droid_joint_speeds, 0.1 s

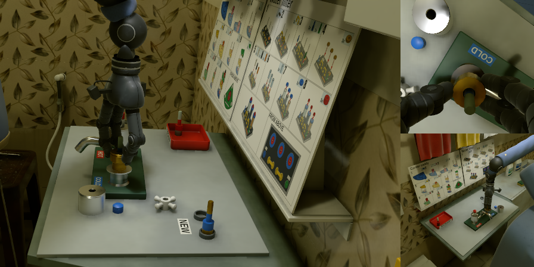R joints 131 30 -116 131 -64 24 53, 549 -88 101, -1 0 -100, -72 70 1, 30, tips 0 -27 176, 15 26 178, -15 26 177. Torso joints 506. Camera 816 -1072 510, -9 94 -33, 99 13 10

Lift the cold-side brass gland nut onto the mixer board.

[0.06, -0.01, -0.07, 0.01, 0.10, -0.01, -1.84, 0.90, 0.000, 0.000, 0.000, 0.000, 0.000, 0.000, 0.000, 0.000, 0.000, -0.003]
